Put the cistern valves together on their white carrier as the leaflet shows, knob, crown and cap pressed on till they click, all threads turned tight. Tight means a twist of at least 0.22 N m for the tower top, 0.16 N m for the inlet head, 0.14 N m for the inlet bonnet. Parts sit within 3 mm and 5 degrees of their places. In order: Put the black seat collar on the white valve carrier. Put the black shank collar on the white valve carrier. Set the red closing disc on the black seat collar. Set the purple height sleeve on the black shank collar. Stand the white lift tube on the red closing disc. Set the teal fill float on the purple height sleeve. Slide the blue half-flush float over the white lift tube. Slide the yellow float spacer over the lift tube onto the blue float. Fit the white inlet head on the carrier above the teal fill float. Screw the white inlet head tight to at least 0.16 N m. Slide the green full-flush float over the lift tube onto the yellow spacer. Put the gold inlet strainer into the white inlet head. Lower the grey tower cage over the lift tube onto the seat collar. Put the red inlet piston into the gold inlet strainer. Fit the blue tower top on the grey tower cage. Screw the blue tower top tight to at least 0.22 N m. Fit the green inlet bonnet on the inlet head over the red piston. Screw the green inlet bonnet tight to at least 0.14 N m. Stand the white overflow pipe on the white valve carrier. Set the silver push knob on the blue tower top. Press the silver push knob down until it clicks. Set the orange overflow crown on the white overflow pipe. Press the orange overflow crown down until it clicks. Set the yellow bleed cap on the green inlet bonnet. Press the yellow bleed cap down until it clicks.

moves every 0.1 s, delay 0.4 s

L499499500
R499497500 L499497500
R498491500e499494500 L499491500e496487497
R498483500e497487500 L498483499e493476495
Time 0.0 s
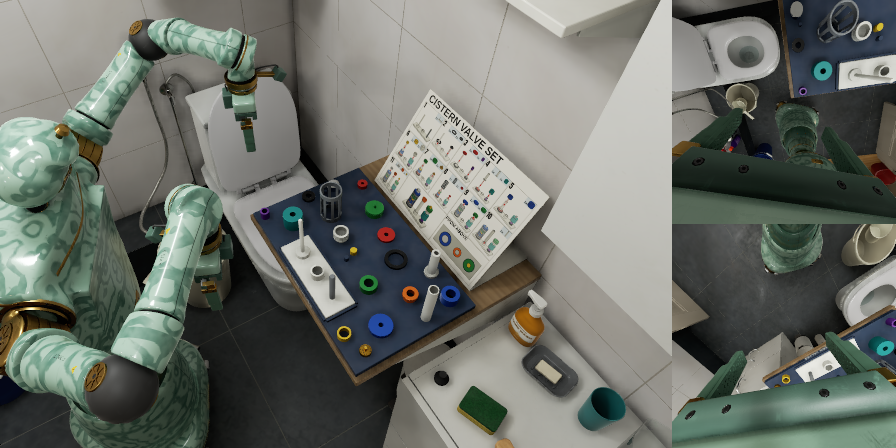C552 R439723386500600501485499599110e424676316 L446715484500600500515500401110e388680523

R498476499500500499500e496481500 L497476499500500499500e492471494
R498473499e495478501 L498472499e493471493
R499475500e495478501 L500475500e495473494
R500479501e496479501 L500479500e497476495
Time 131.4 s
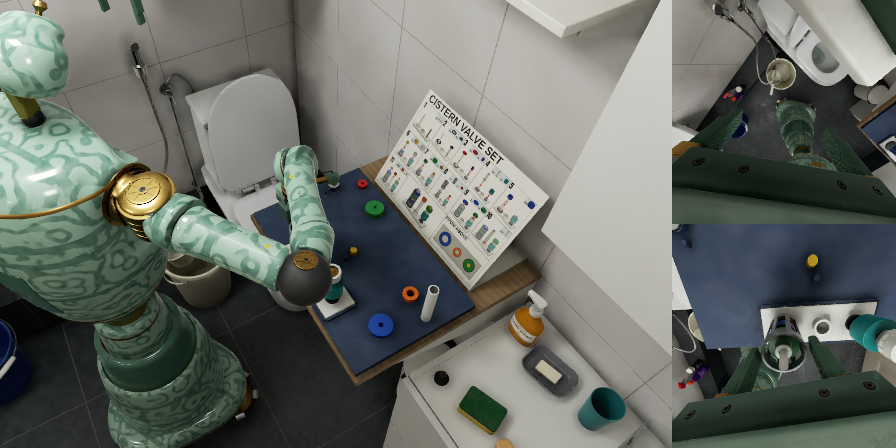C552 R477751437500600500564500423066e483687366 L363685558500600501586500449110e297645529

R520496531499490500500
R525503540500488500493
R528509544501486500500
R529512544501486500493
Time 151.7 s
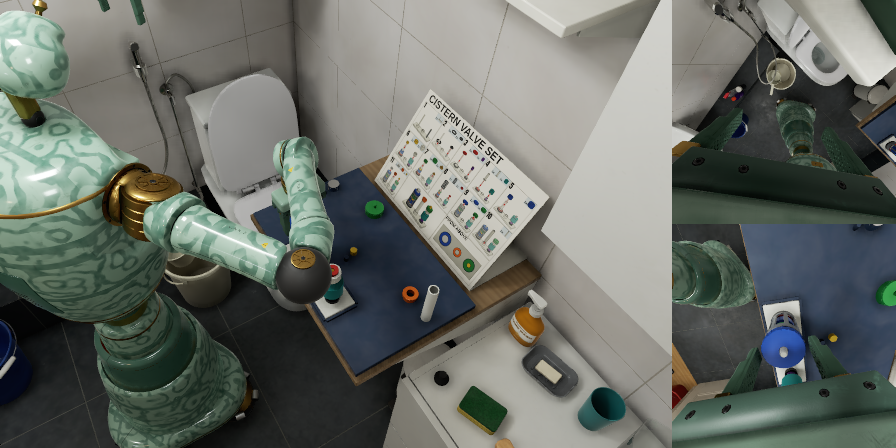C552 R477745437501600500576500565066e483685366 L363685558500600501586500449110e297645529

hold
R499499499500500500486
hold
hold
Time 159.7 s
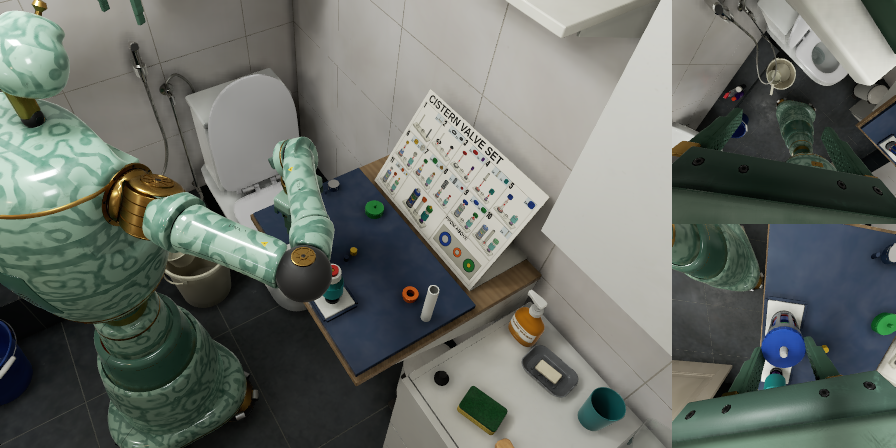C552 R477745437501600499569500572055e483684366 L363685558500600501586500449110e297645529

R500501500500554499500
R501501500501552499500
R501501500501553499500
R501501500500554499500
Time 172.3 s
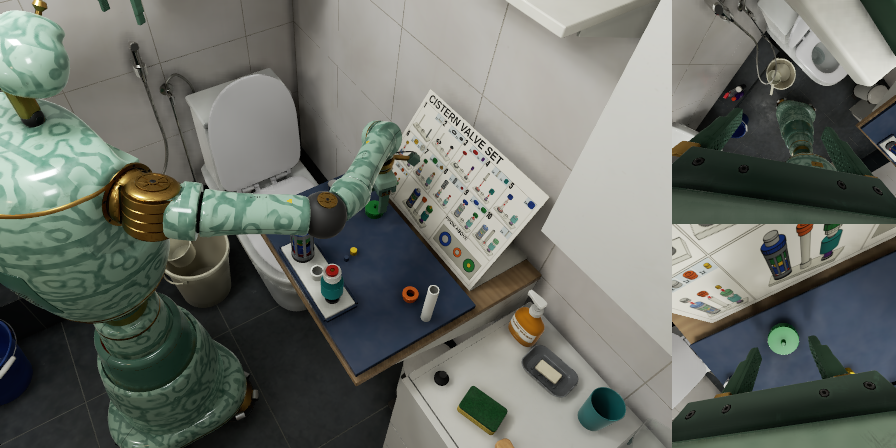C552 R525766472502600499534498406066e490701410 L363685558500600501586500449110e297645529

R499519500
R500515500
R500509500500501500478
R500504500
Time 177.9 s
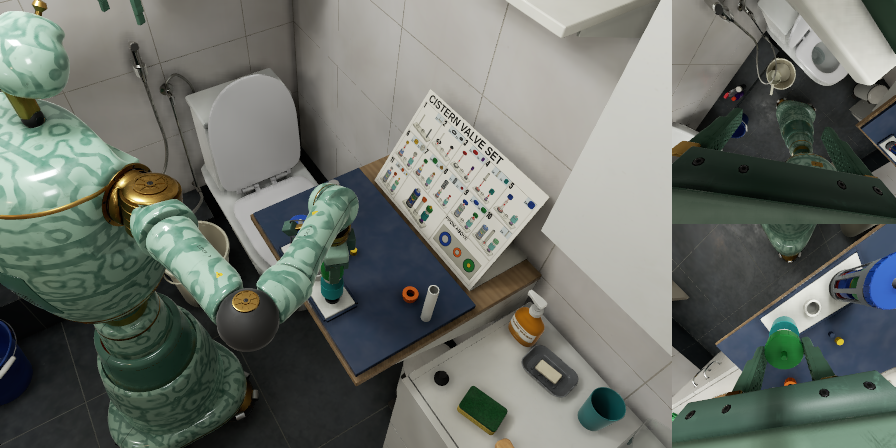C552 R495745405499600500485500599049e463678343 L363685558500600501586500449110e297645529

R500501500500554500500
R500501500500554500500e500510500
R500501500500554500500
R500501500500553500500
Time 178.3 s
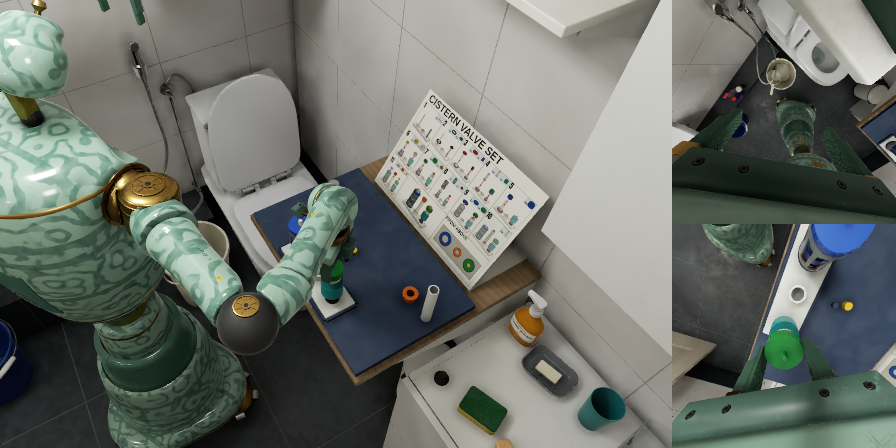C552 R495745406500600500550500586048e463681342 L363685558500600501586500449110e297645529

R500501500500553500500e500510500
R500501500500554501500
R500501500500554501500e500511500
R500500500500554500500
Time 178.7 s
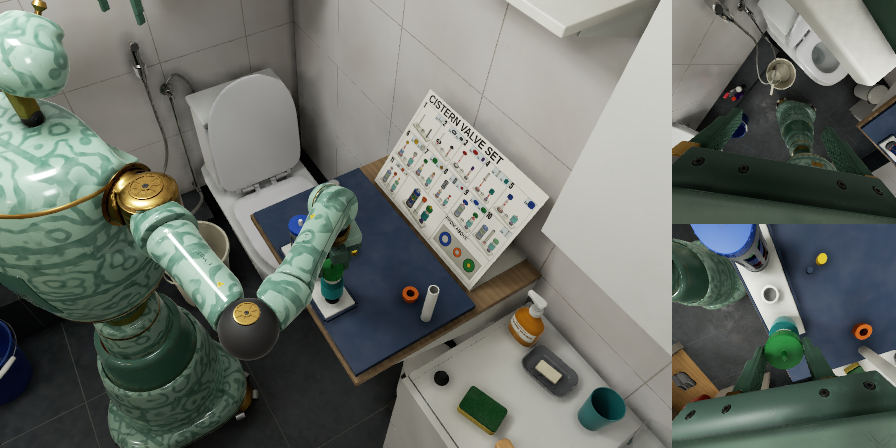C552 R495745406500600500597500526048e463685342 L363685558500600501586500449110e297645529

R500500500500554501500e500510500
R500501500500554501500
R500501499500554501500e499512501
R499501499500555500500
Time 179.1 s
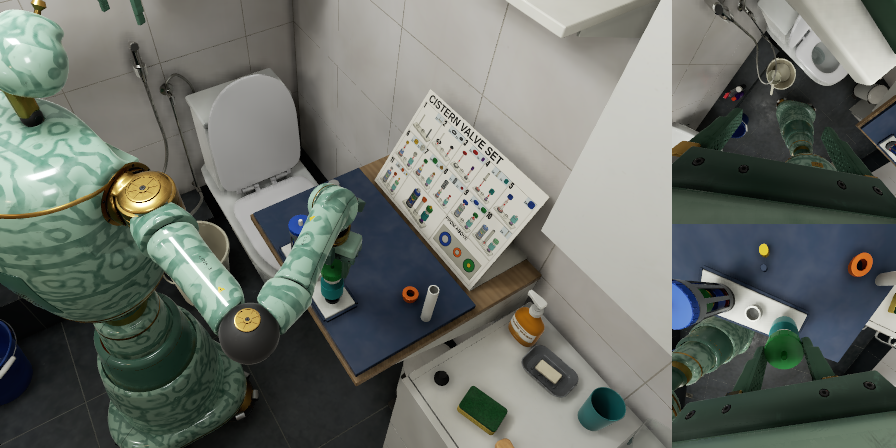C552 R495745406500600500587500451048e463688342 L363685558500600501586500449110e297645529

R500500500500553501500e499514501
R500500500501554501500
R499500500500554500500
R499500500500553500500e500513503
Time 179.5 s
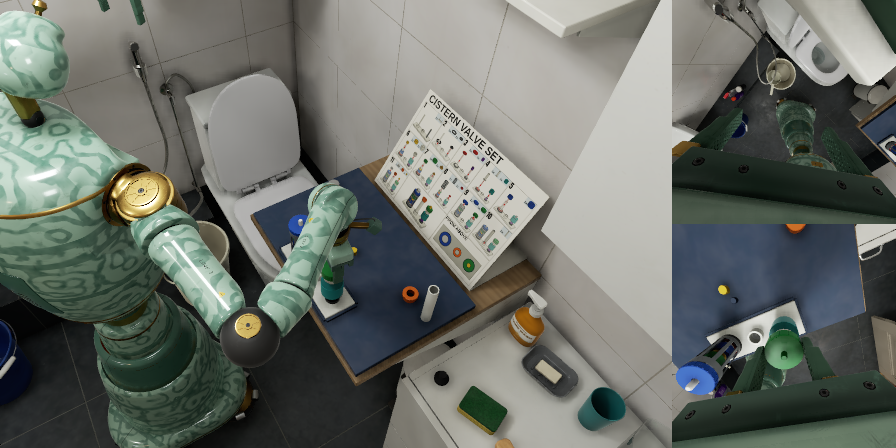C552 R495745406500600500527500404048e463692342 L363685558500600501586500449110e297645529

R499500500501554501500
R499500500501554500500
R499501500500554500500
R499501500500554501500
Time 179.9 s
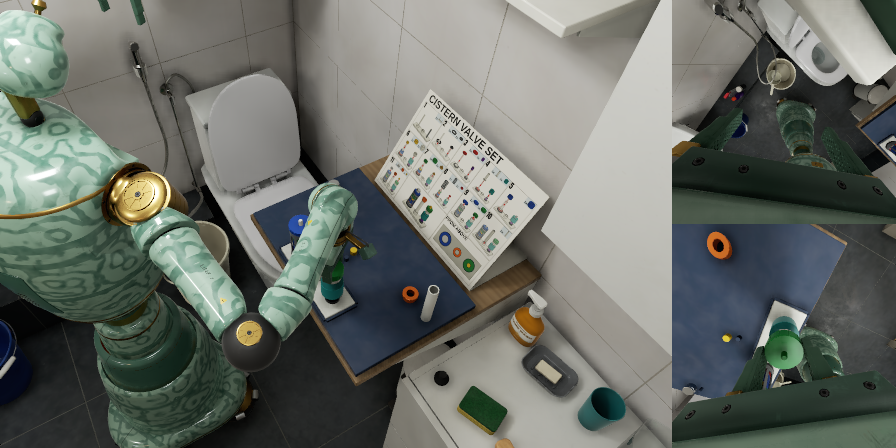C552 R495746406500600500452500412048e462697342 L363685558500600501586500449110e297645529

R499501501501553501500e500504502
R499501501500554500500
R499501501500550500500
R500501501501533501500
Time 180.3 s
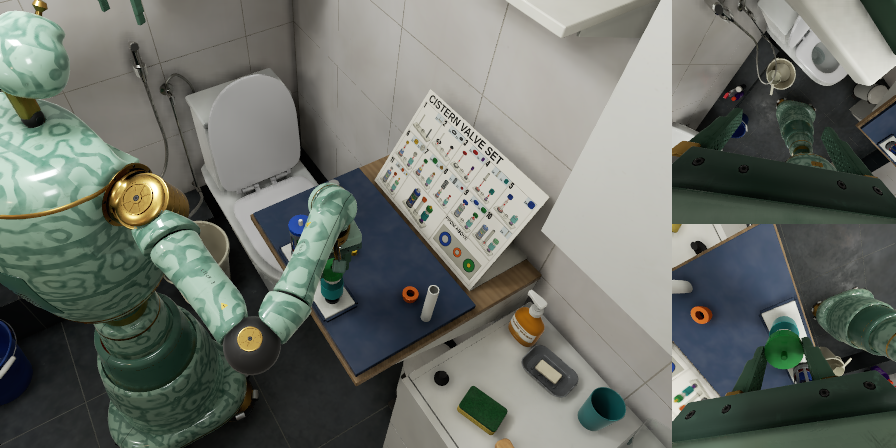C552 R495746406500600500404500472048e462702343 L363685558500600501586500449110e297645529

hold
hold
hold
R500501501500499500510
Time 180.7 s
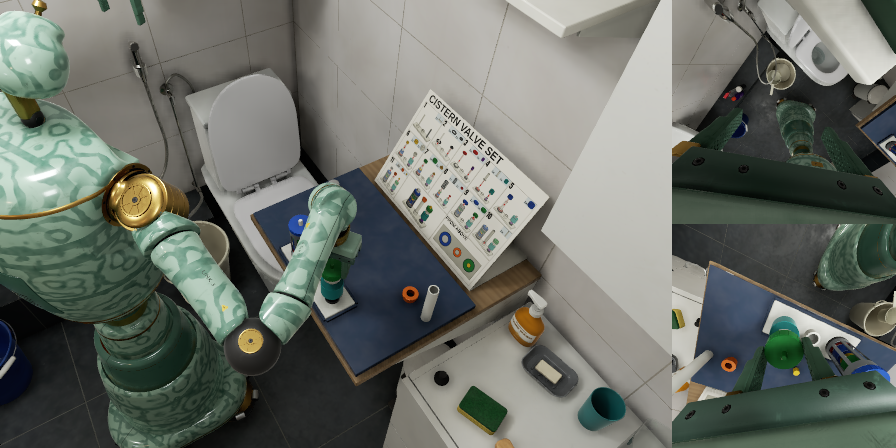C552 R494746406500600500411500546048e462704344 L363685558500600501586500449110e297645529

hold
hold
hold
R499499499501496500500
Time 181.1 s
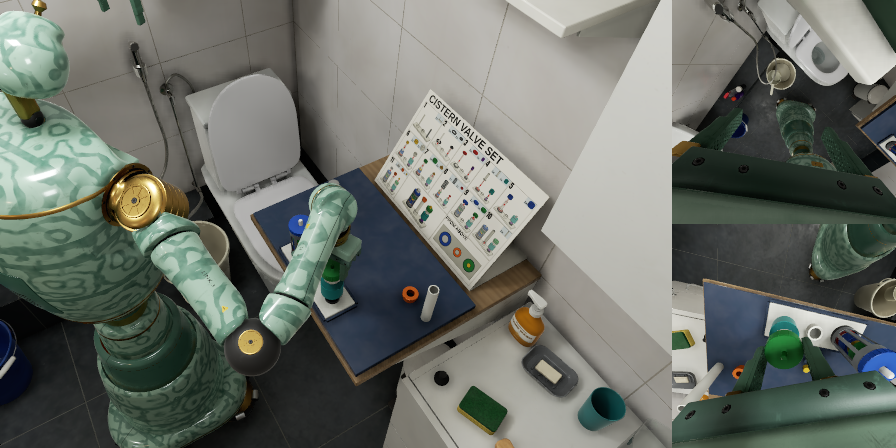C552 R494746406499600500417499556048e462704344 L363685558500600501586500449110e297645529

R499499499500478500500e499498498
R500499500500458500500
R500499500500447500500
R500499500500445500500e501487497
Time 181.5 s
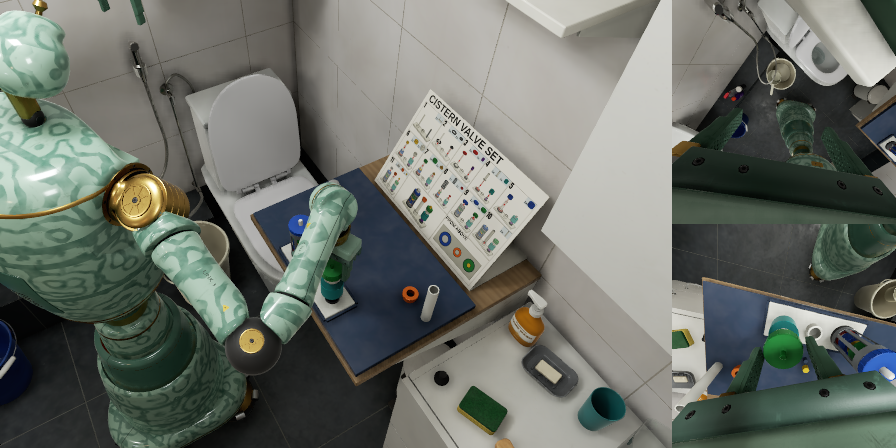C552 R494746406499600500416499555058e462704344 L363685558500600501586500449110e297645529

R500499500500446500500
R500499499500446499500
R500499499501446499500e498488496
R500499500501446500500
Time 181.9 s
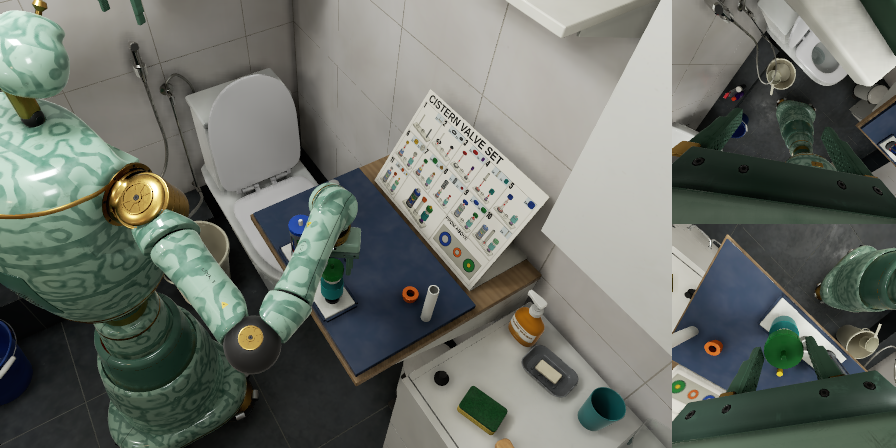C552 R494746406499600500400499498058e462701343 L363685558500600501586500449110e297645529

R500500500500446500500e501489499
R500500500500445500500
R500500500500446500500e500492499
R500499500500445499500
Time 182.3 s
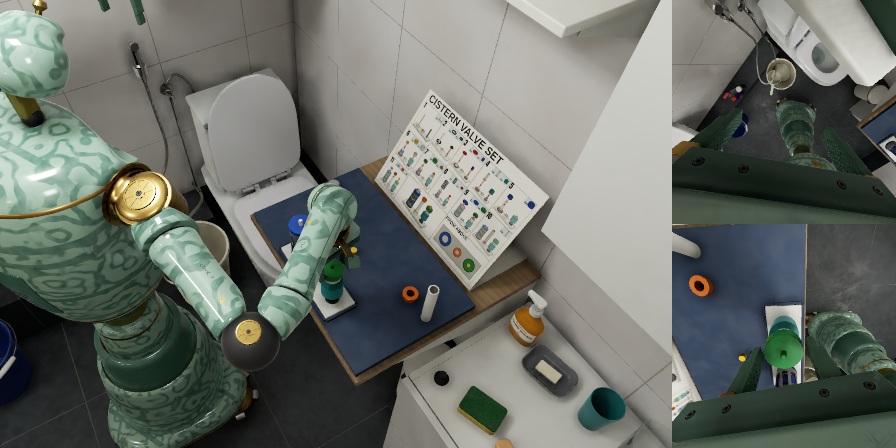C552 R495745406500600500430500428058e462696342 L363685558500600501586500449110e297645529

R499499500500446499500
R499500499500446500500e499491498
R500500499500446500500
R501500500500446500500
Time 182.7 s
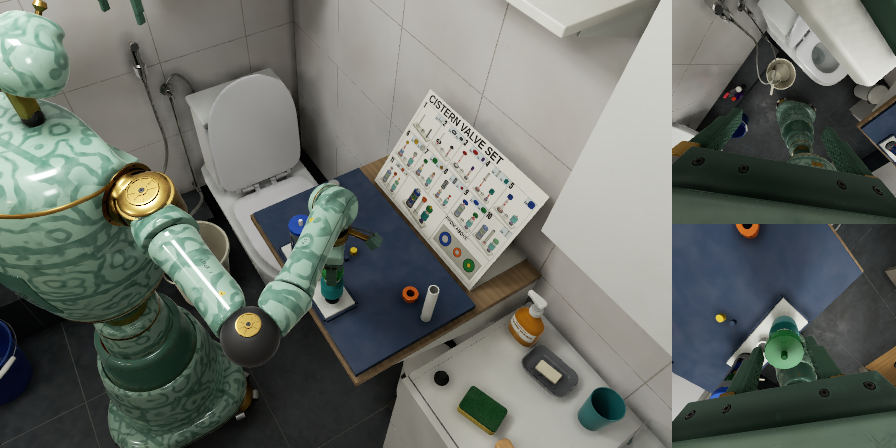C552 R495746406500600500503500400058e463691342 L363685558500600501586500449110e297645529

R500500500500446500500e501492501
R500499500501445500500
R499499500501445500500
R500500500500446500500e501493501
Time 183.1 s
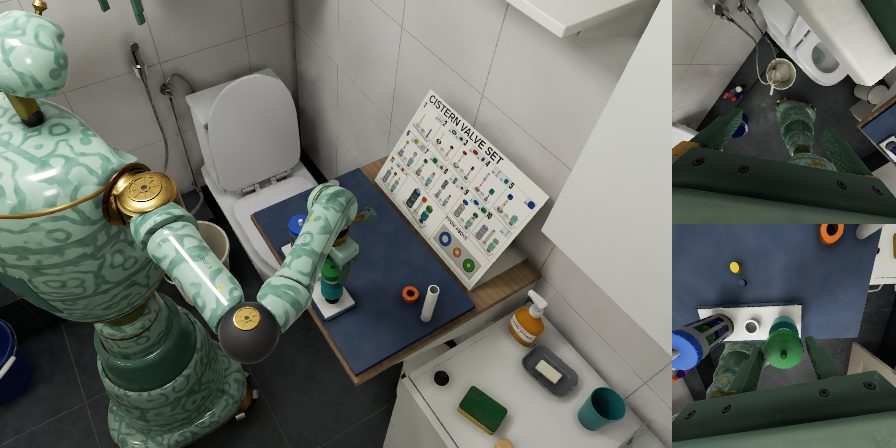C552 R495745406500600500566500425058e463687342 L363685558500600501586500449110e297645529

R500500500500447500500
R500500500500450500500
R500499499500468500500
R500499499500487500500
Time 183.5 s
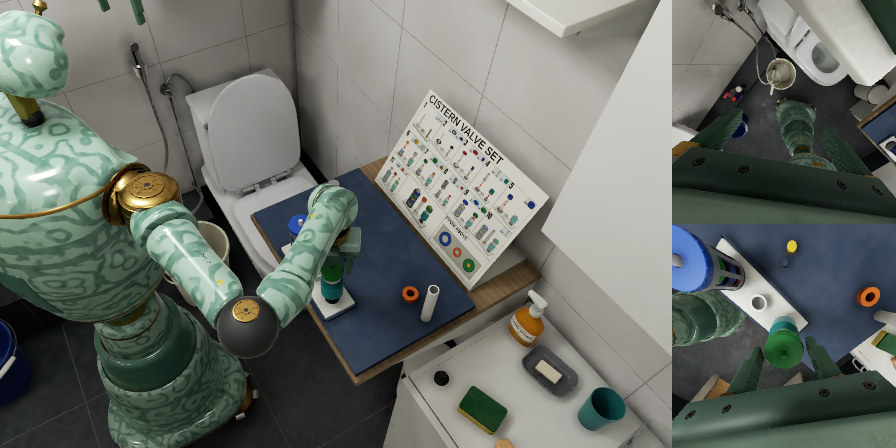C552 R495745406500600500600500504058e463683342 L363685558500600501586500449110e297645529

hold
R500500500500500500486
hold
hold
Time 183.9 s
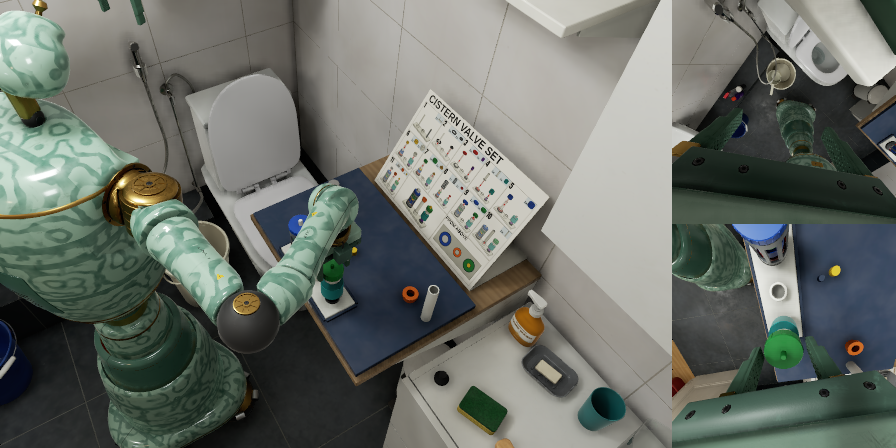C552 R495745406500600500582500558058e463680342 L363685558500600501586500449110e297645529

R499500500501500500493
R499500500500504500500
R499500500500522500500e499507498
R500500500500541500504
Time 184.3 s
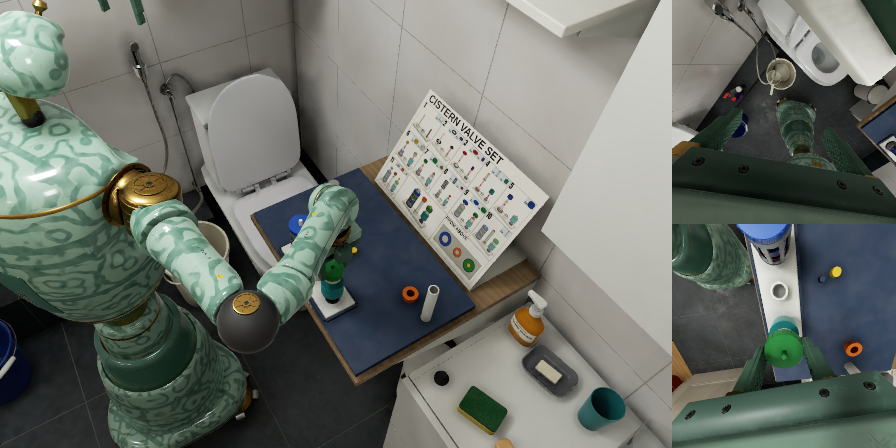C552 R495745406500600500581500558049e463679342 L363685558500600501586500449110e297645529

R500501500500551500500
R500501500500554500500e500510500
R500501500500554500500
R500501500500553500500
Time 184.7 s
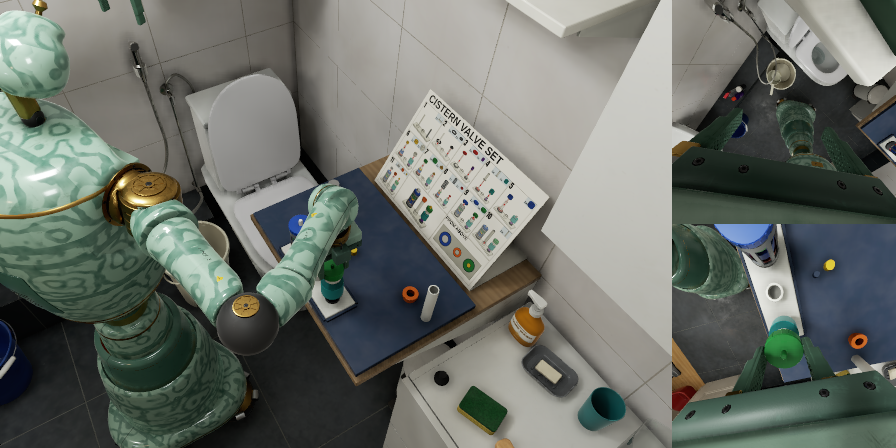C552 R495745406500600500591500541049e463680342 L363685558500600501586500449110e297645529

R499501500500552500500e500510500
R499501500500553500500
R500501500500554501500
R500501500500554501500e500511500
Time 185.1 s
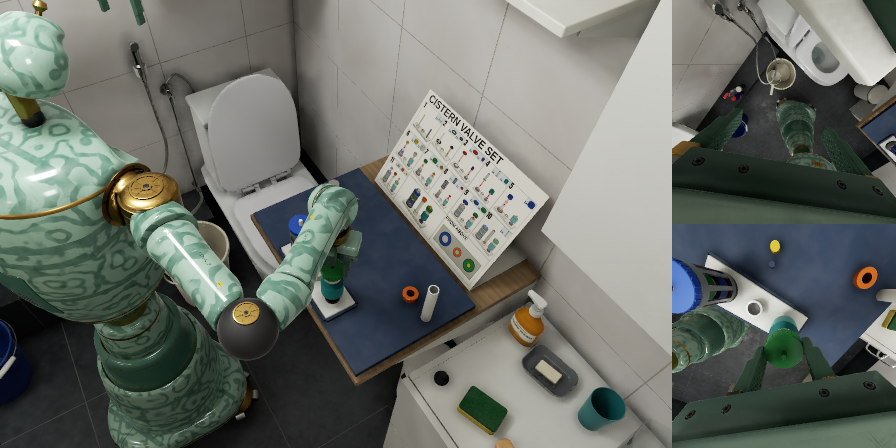C552 R495745406500600500594500465049e463684342 L363685558500600501586500449110e297645529

R499501500500553500500
R500501500500553500500e499513500 Le499501500
R500501500500553500500
R500501500500554500500
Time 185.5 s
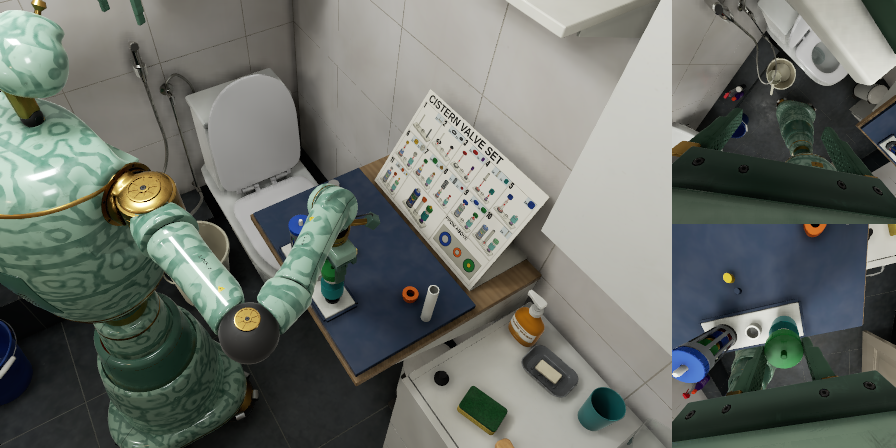C552 R495745406500600500544500410049e463687342 L363685558500600501586500449110e297645529

R500501500500553500500e498512499
R500501500500554500500
R500501500500553500500e499514501
R500501500501553500500
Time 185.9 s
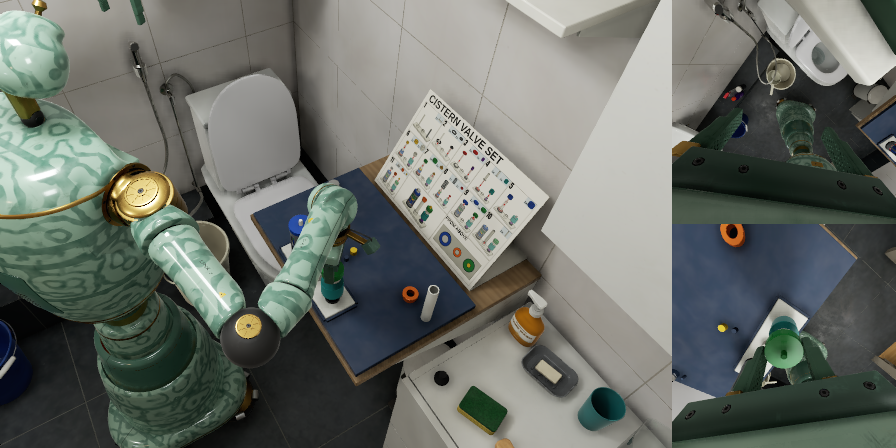C552 R495746406500600500469500405049e463692342 L363685558500600501586500449110e297645529

R500501500501553500500
R500501500500553501500e499514502
R500501500500553500500
R500501500500553500500
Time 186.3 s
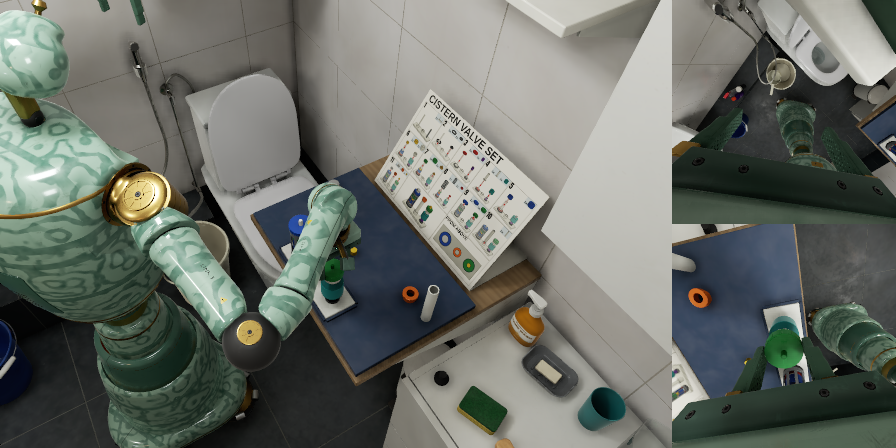C552 R495746406500600499416500446049e463697342 L363685558500600501586500449110e297645529

R500501500501553500500e498515503
R500501500501549500500
R499501500500531500500
R499501500500512501500
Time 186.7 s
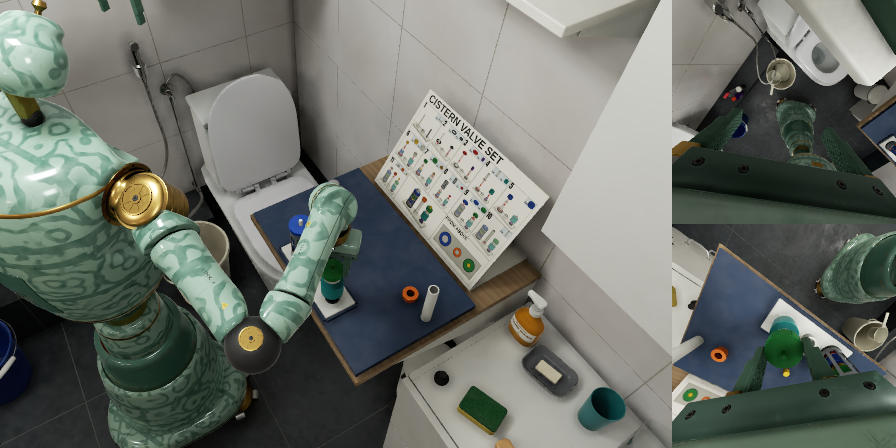C552 R495746406500600500404500529049e462702343 L363685558500600501586500449110e297645529

hold
hold
R499501500500500500510
hold
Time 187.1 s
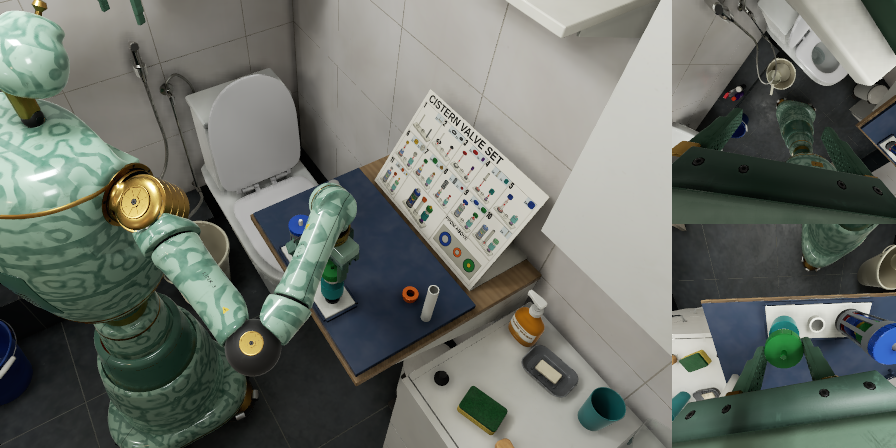C552 R495746406500600500435500576049e462706344 L363685558500600501586500449110e297645529

R500500500
hold
R500499499500496500500
R500499499500478500500e500497499
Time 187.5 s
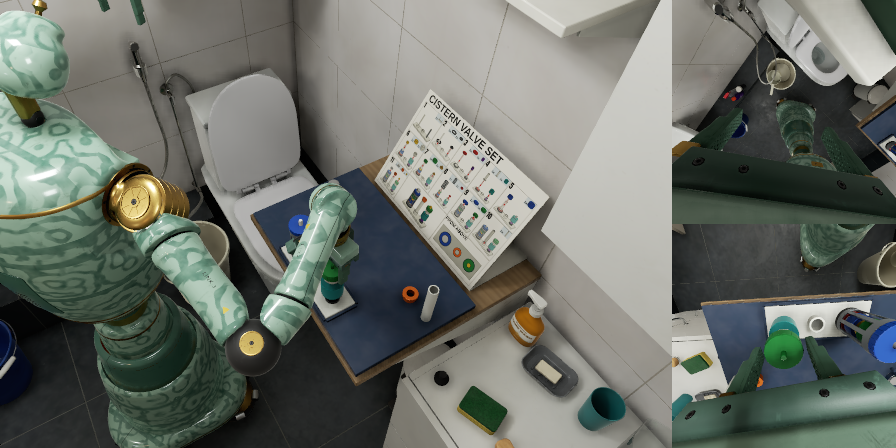C552 R494746406500600500435500576059e462706344 L363685558500600501586500449110e297645529

R500499500500459500500
R500500500500449500500
R499500500500447500500e501487497
R499499500500448500500
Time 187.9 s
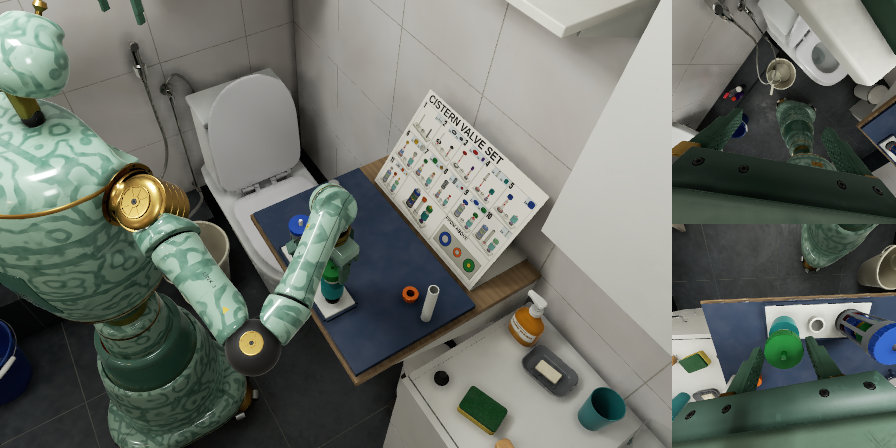C552 R494746406499600500431500573059e462706344 L363685558500600501586500449110e297645529

R500499500500447500500
R500499500500447500500e500490497
R500499499501448500500
R500499500501448500500
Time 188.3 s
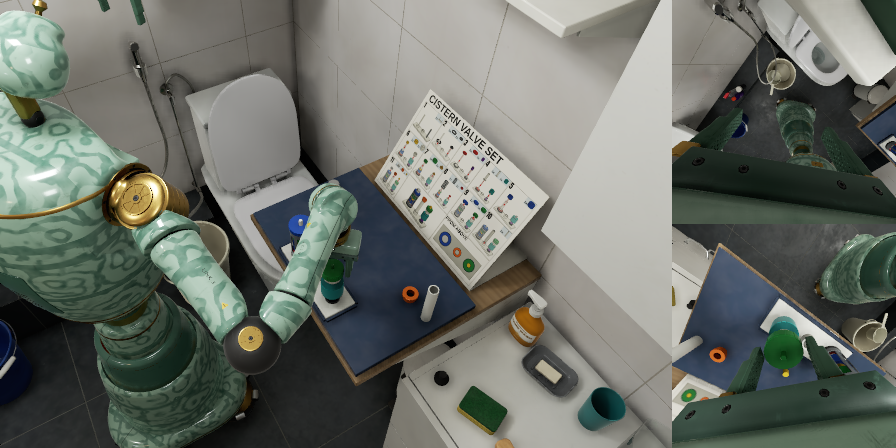C552 R494746406499600500400499509059e462702343 L363685558500600501586500449110e297645529

R500500500500448499500
R500500500500447499500e500489498
R500500500500447500500
R499499499500448500500e500493500
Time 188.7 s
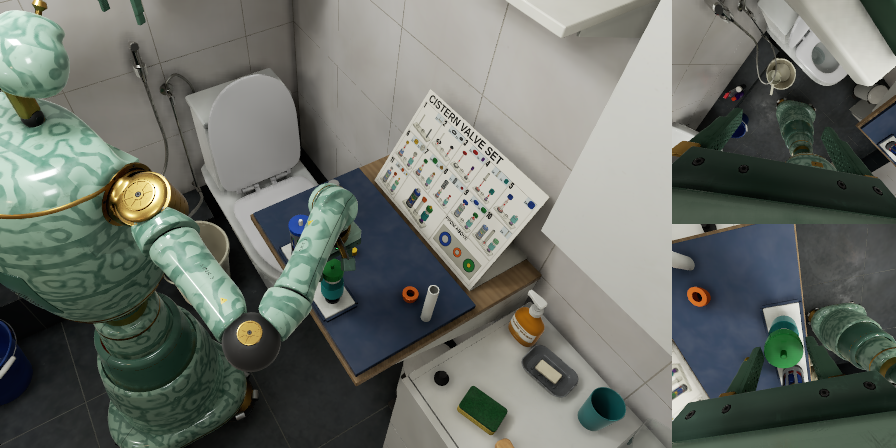C552 R495746406499600500422500438059e462697342 L363685558500600501586500449110e297645529

R500499499500448500500
R500499500501448500500
R500500500501448500500e500492500
R500500499500448499500
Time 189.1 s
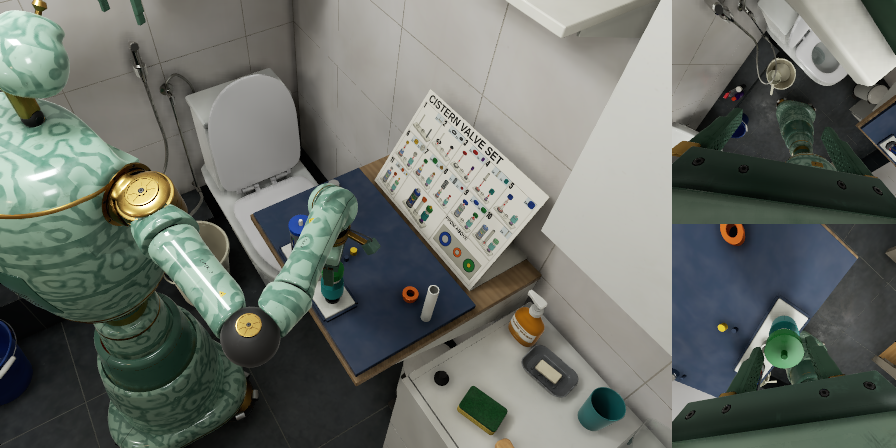C552 R495746406500600500488500401059e463691342 L363685558500600501586500449110e297645529

R500500499500447499500
R499500500500448500500e501492501
R500499500500448500500
R500499500500447500500
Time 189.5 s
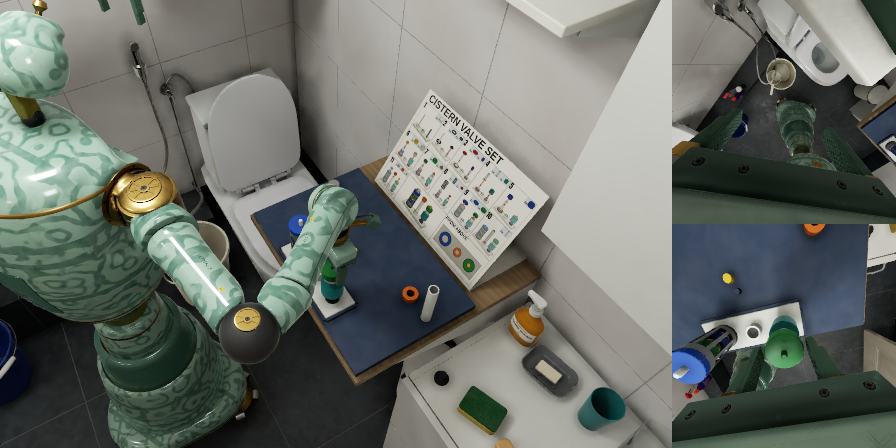C552 R495746406500600500559500419059e463688342 L363685558500600501586500449110e297645529

R500500500500447500500e500493500
R499500500501447500500
R500500500501451500500
R500499500500469500500
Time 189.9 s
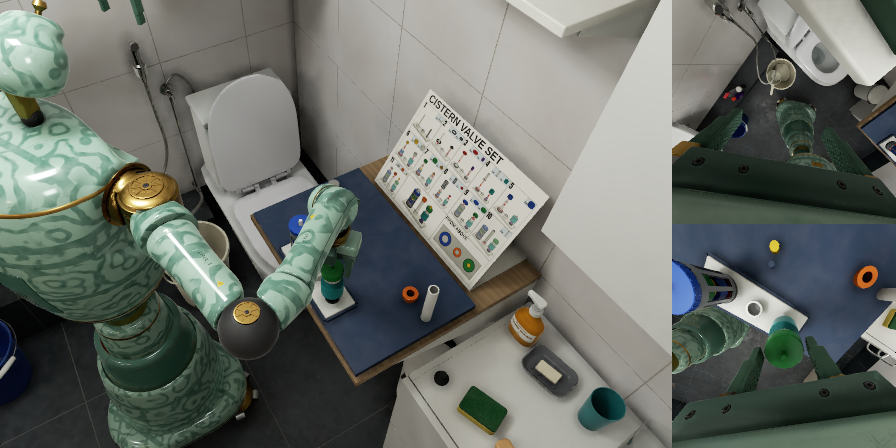C552 R495745406500600500598500482059e463684342 L363685558500600501586500449110e297645529

R500500500500488500500
hold
R500500499500500500486
hold
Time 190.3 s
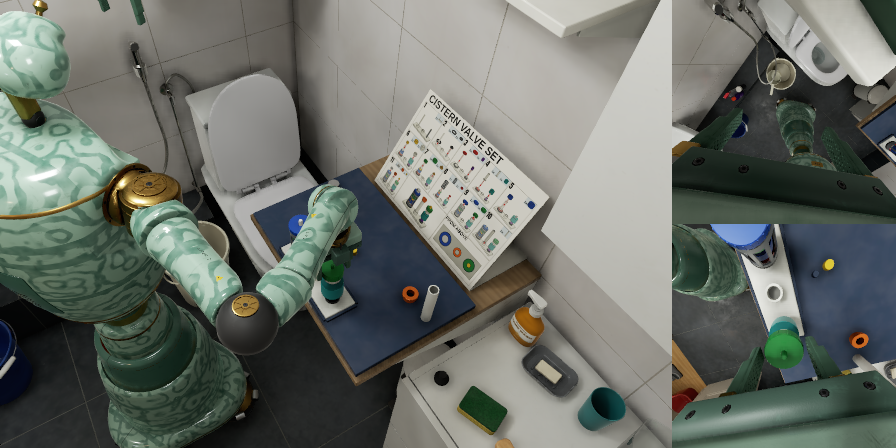C552 R495746406500600501586500551059e463680342 L363685558500600501586500449110e297645529

hold
R499499500500500500493
R499499500500504500500
R499500500500522500500e500506499
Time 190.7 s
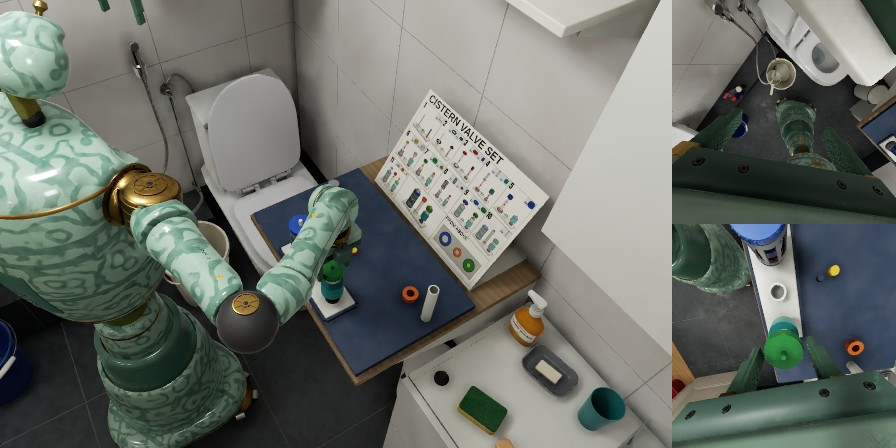C552 R495746406500600500583500556049e463680342 L363685558500600501586500449110e297645529

R499500500500541500504
R500500500500551500500e500510499
R500500500500553501500
R500500500500553501500e500510500
R499501500500553500500
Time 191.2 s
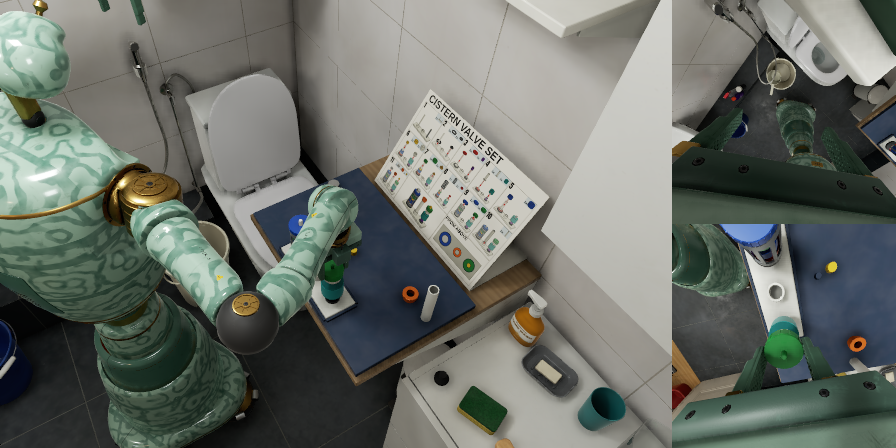C552 R495746406500600500586500551049e463680342 L363685558500600501586500449110e297645529

R499501500500553500500e499510499
R499501500500553501500
R499501500500553501500e500510500
R499501500500552501500
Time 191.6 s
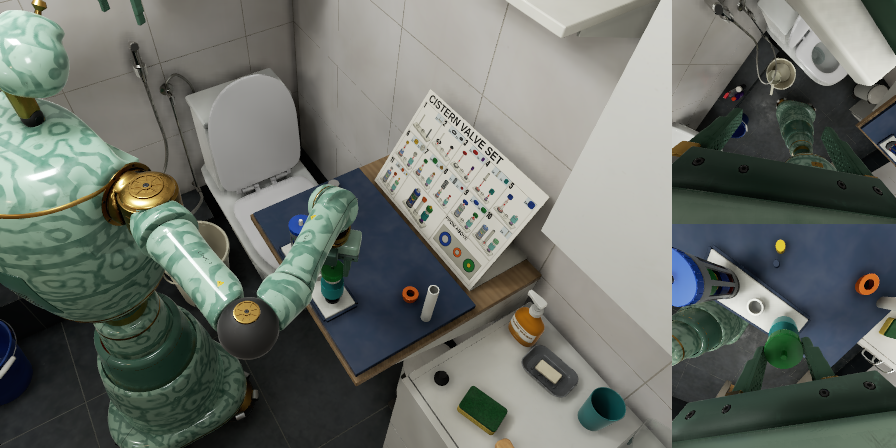C552 R495746406500600500596500471049e463684342 L363685558500600501586500449110e297645529

R499501500500552501500e500510500
R499500500500553501500
R499500500500554500500e499512500 Le500500501
R499500500500554500500
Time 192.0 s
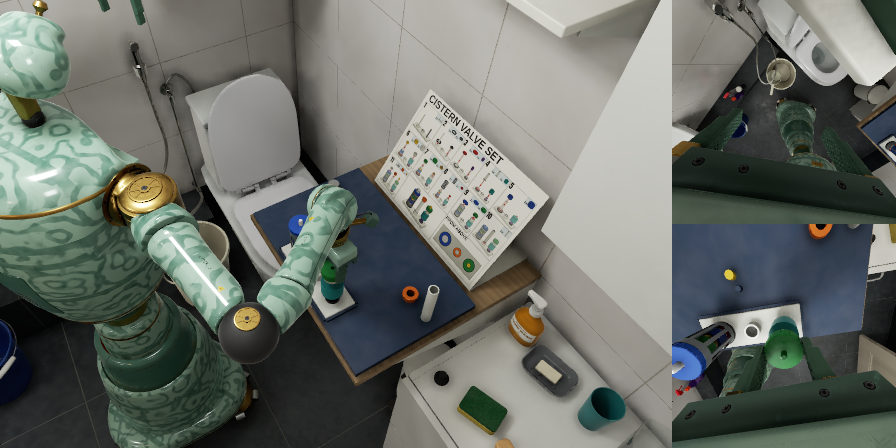C552 R495746406501600500548500413049e463688342 L363685558500600501586500449110e297645529

R500500500501553500500
R500500500500553500500e499514501
R500500500500554500500
R500500500501553500500
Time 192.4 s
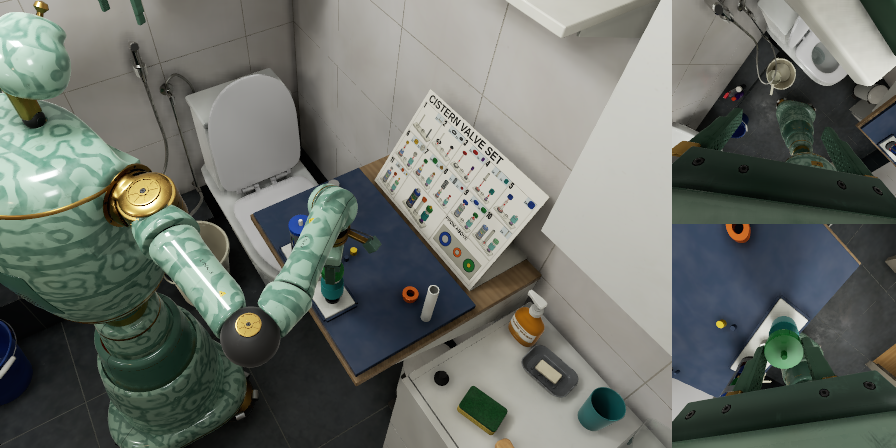C552 R495746406500600500474500403049e463692342 L363685558500600501586500449110e297645529

R500500500501553500500e499512502
R500500500500553500500
R500500500500554500500e499513502
R500500500500553500500
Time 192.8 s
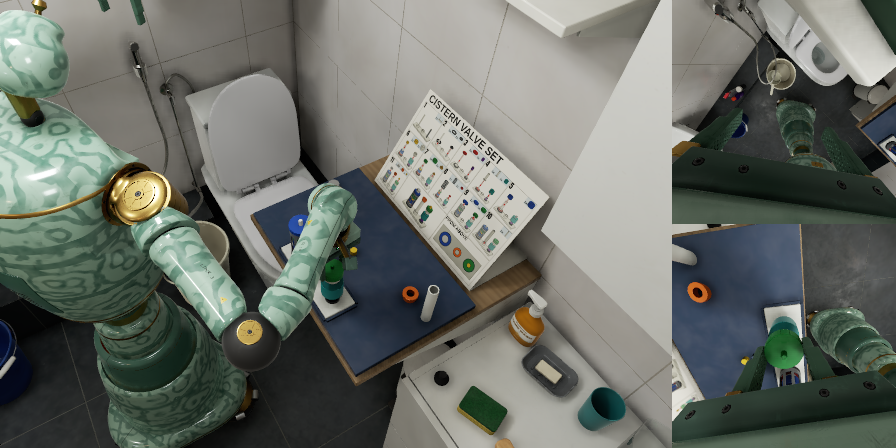C552 R495746406500600499414500449049e462697342 L363685558500600501586500449110e297645529

R500500500500553500500e499516504
R500500500500549500500
R500500500501532500500
hold
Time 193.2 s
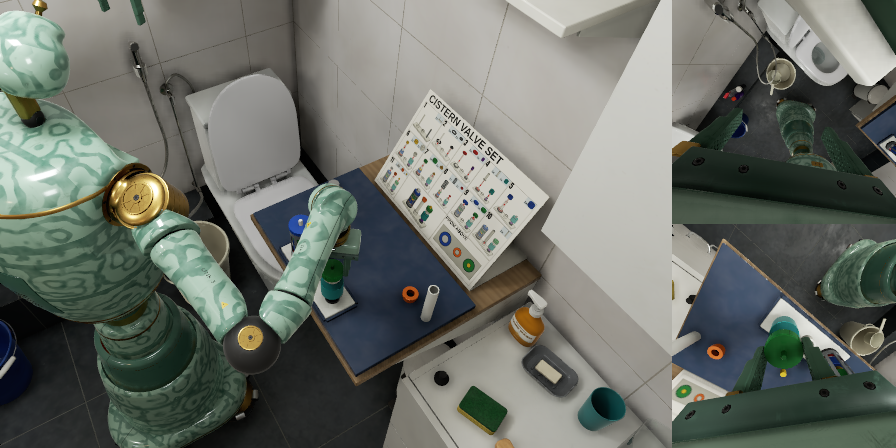C552 R495746406500600500403500523049e462702343 L363685558500600501586500449110e297645529

R500500500500502500500
hold
hold
R500500500500500500510
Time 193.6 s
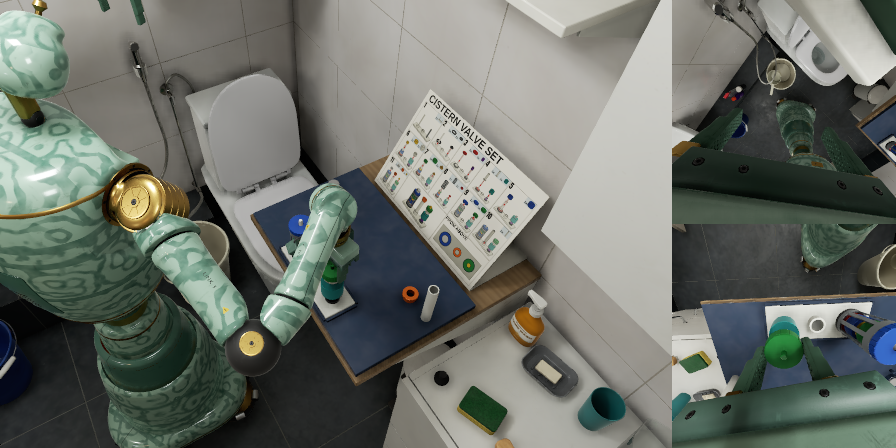C552 R494747406499600500436500577049e462707344 L363685558500600501586500449110e297645529

hold
R500500500500496500500
R499500500500478500500
R499499500500459500500e500491496
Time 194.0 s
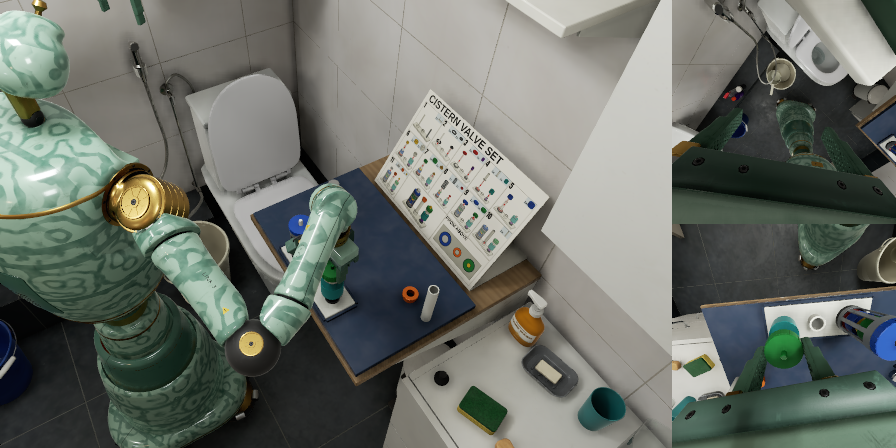C552 R494747406499600500438500578049e462707344 L363685558500600501586500449110e297645529

R499499499500449500500
R500499500500446500500
R500500500500447500500e501487497
R500500500500448500500
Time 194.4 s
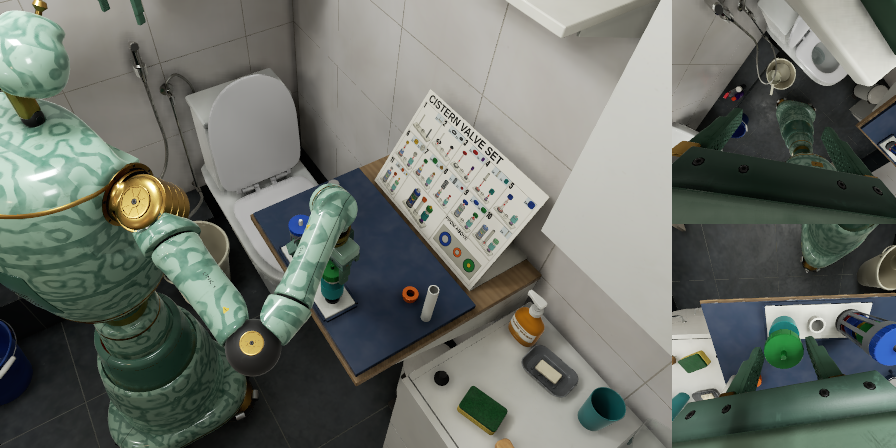C552 R495747406499600500428500570059e462706344 L363685558500600501586500449110e297645529

R500499499500448500500
R500499499500447500500e500490498
R500499500501446500500
R500500500501447500500
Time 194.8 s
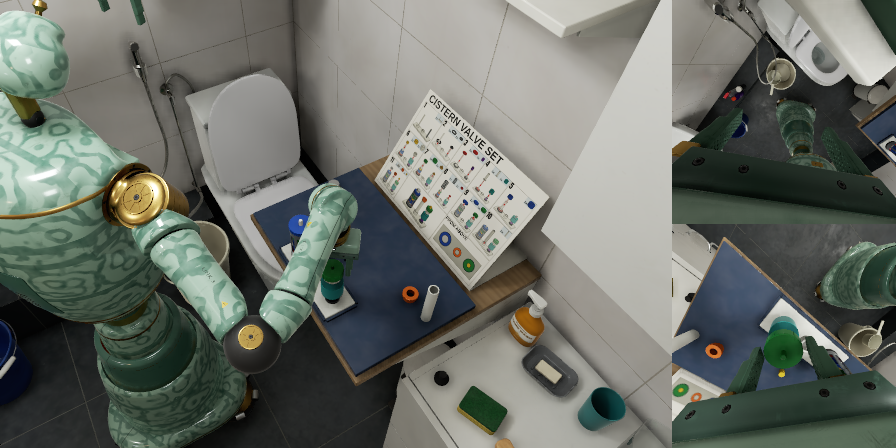C552 R494746406499600500401499511059e462700343 L363685558500600501586500449110e297645529

R499500500500447499500e500489498
R499499500500447499500
R500499500500447500500e500491499
R500500499500447500500
